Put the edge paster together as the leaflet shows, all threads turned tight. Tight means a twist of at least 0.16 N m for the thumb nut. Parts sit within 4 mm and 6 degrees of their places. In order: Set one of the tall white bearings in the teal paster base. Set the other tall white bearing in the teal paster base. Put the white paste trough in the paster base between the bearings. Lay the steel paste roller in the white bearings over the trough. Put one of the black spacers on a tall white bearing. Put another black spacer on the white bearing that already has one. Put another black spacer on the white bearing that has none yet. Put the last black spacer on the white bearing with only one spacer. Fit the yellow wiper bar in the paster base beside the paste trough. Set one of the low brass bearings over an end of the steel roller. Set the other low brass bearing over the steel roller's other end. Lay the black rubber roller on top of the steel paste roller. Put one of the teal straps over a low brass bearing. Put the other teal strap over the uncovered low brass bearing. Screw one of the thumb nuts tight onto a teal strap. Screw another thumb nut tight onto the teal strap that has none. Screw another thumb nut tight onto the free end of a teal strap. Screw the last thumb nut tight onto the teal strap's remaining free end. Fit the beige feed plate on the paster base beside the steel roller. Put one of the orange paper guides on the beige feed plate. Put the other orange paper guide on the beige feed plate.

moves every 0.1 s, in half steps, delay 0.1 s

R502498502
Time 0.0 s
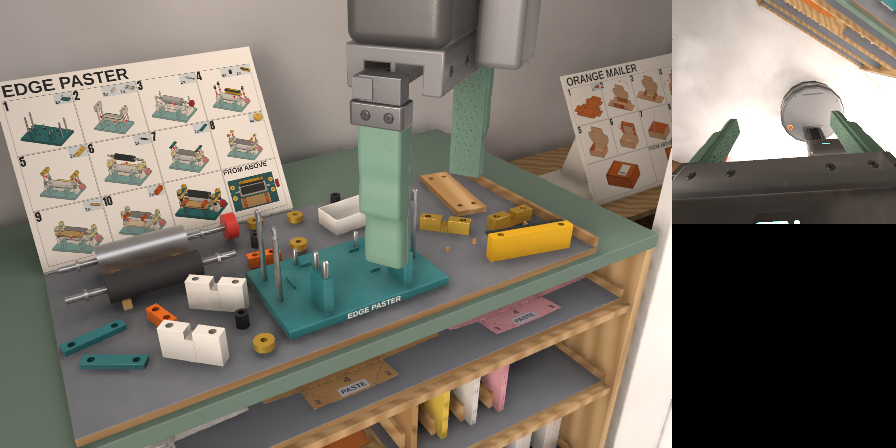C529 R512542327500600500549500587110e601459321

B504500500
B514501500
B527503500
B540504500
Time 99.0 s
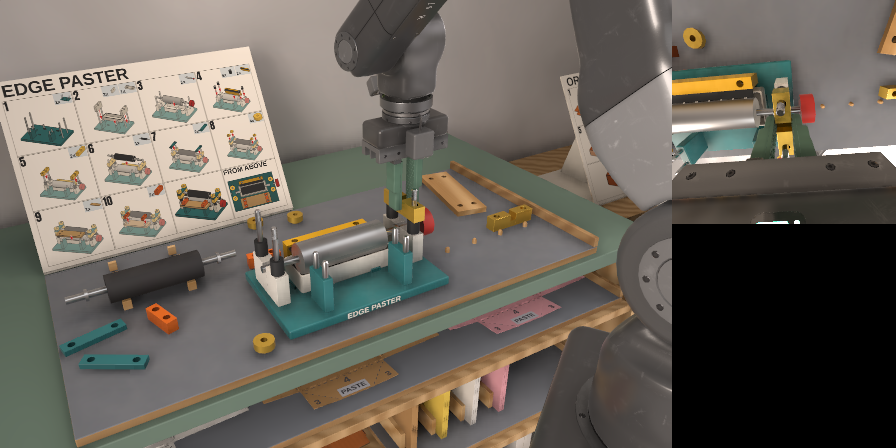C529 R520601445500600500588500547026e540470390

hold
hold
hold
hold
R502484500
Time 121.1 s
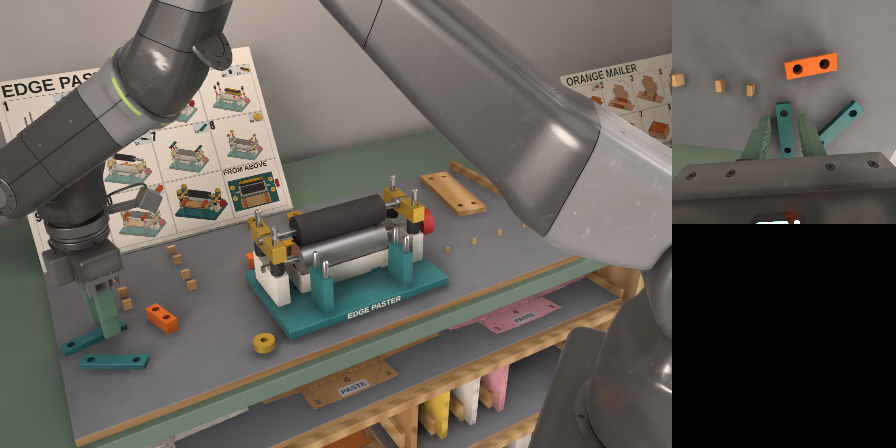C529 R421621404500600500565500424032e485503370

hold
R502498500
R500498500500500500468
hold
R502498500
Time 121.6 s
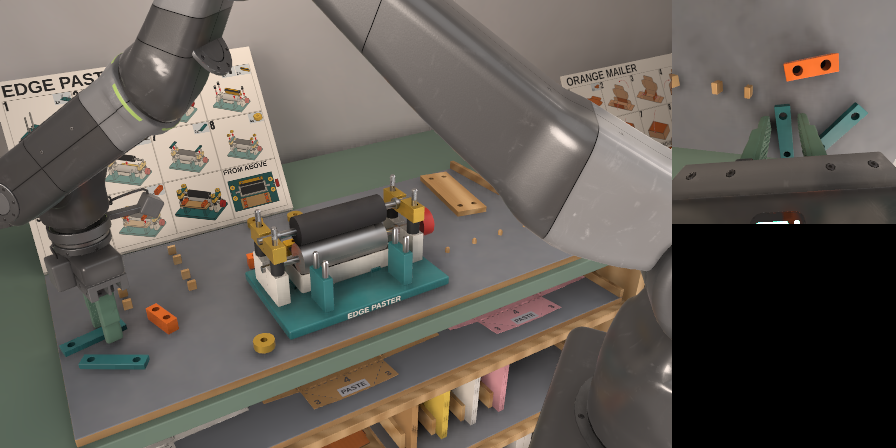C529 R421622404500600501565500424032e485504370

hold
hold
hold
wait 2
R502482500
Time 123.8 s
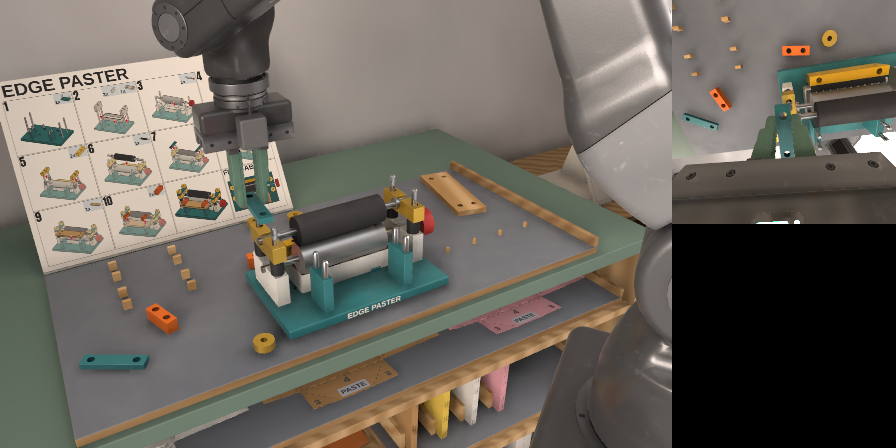C529 R469587423500600500591500541017e524471374

R504502499500498500500
hold
hold
R502504500
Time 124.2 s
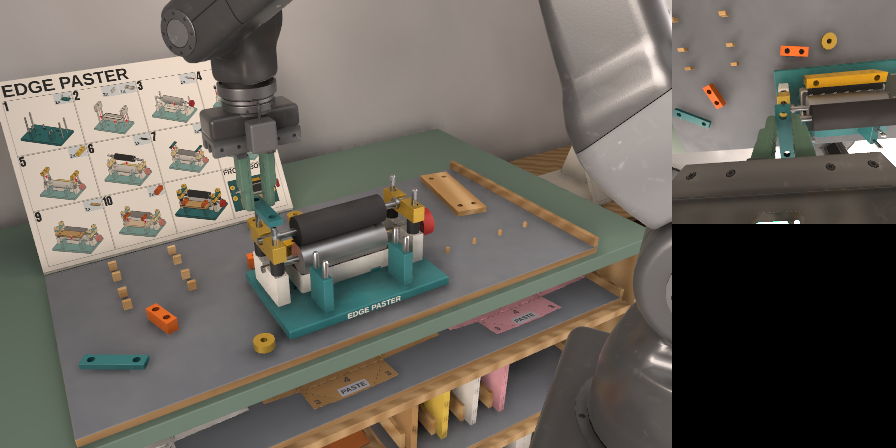C529 R471589424500600500588500547017e524471375

R502508500
R502512500
R502512498
R502514498
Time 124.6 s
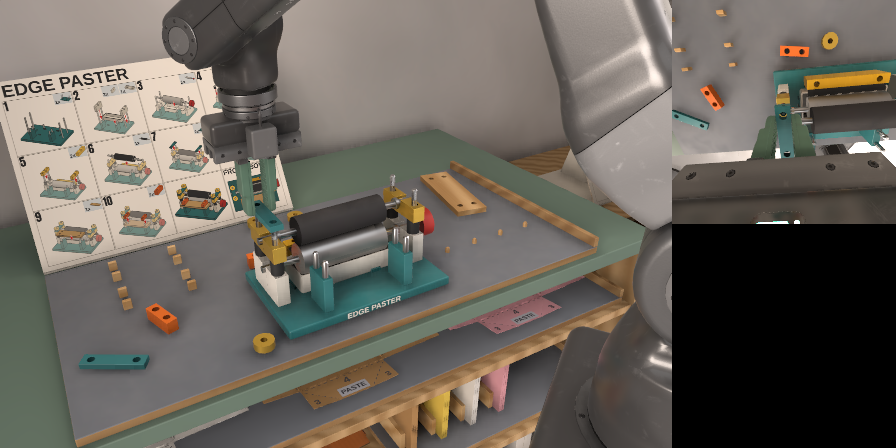C529 R471591424500600500589500546017e523472376

R502516498
R502514500
R502508500
R502504500
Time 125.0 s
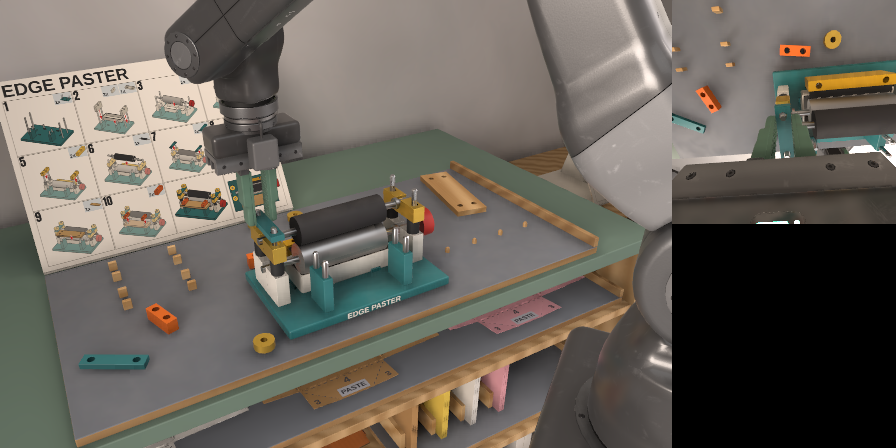C529 R471594424500600500589500546017e521473376

R502502500
R502506500
R502508498
hold
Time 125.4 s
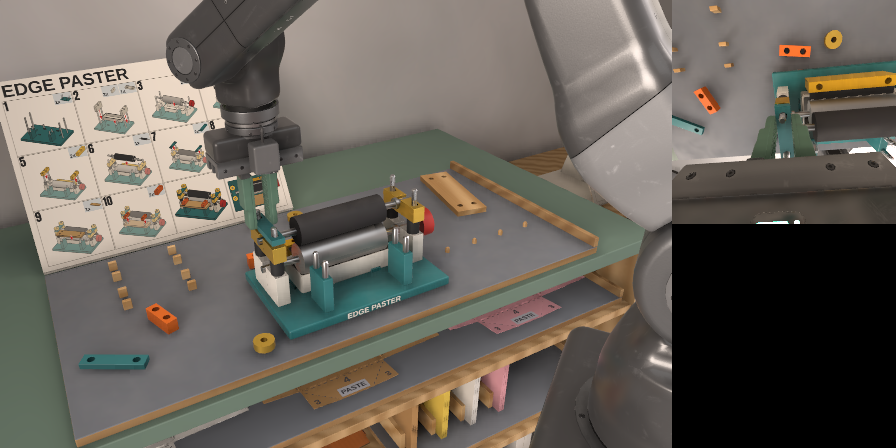C529 R471595424500600500589500546017e521474377

hold
R502498500
hold
R502500500500500500510
R502498500500500500508
R502498498
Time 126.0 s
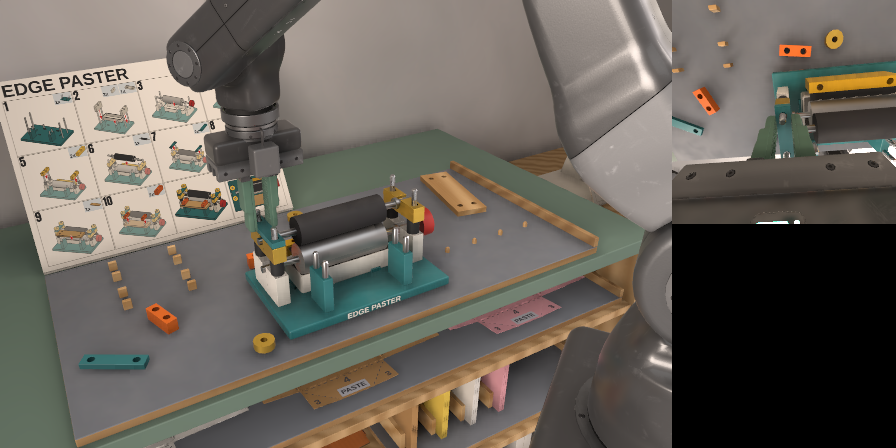C529 R471596424500600500589500546017e520474377

hold
hold
hold
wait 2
R502484500
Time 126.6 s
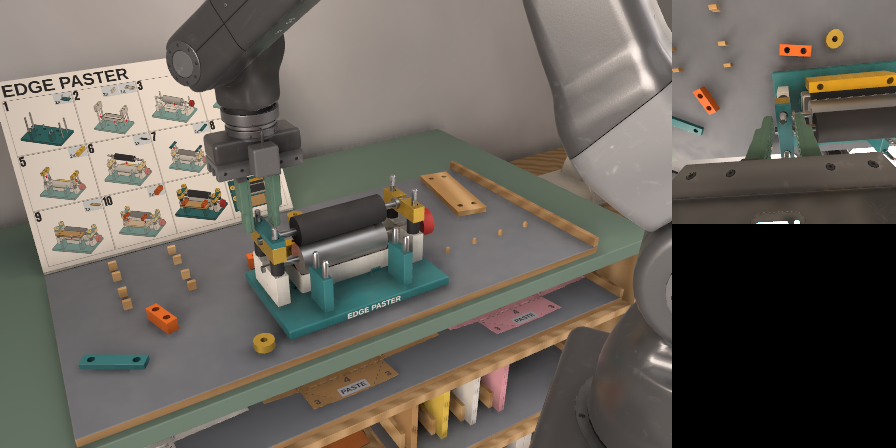C529 R471596424500600500589500546025e520474377

R500468498500498500500
R492452492500494500500
R482450482500486500503
R464472465500470500500
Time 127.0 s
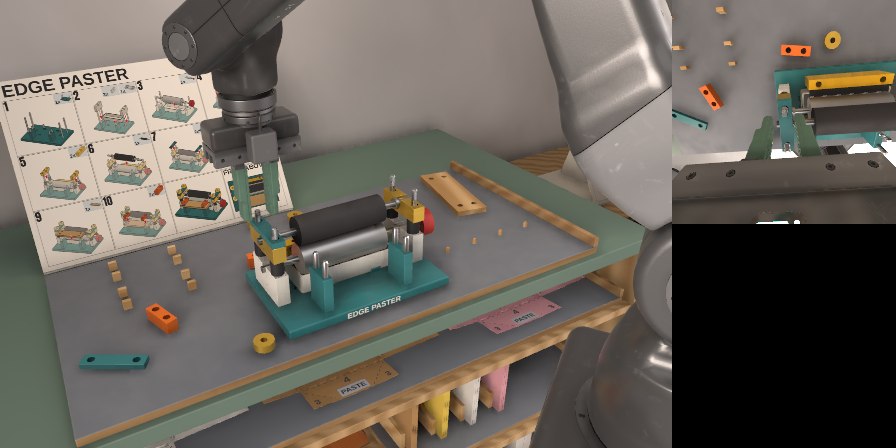C529 R471590424500600500588500548025e523472375

R446500448500456500506
R431526435500446500500
R425542430500442500506
R427554430500442500500
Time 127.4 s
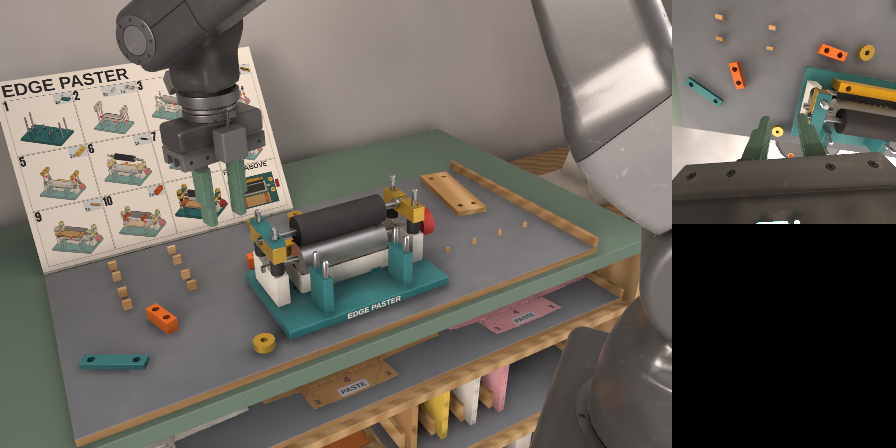C529 R460589414500600500570500572031e518473370

R430560433500444500500
R433564437500446502500
R436566440500450502500
R446560448498456500500
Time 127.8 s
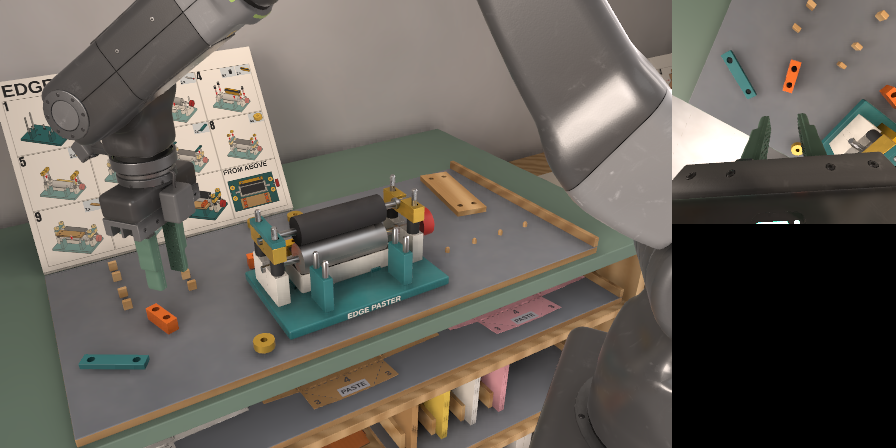C529 R444602399500600500534500594032e504482366

R456552458498464500500
R471536472500476502500
R484522483500486502500
R496510493
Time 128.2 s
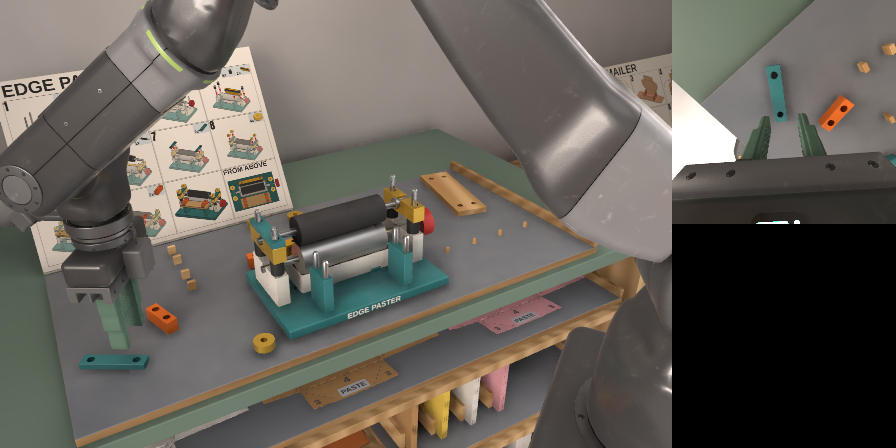C529 R434614390501600500507500600032e494490362

hold
hold
hold
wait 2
R502496502
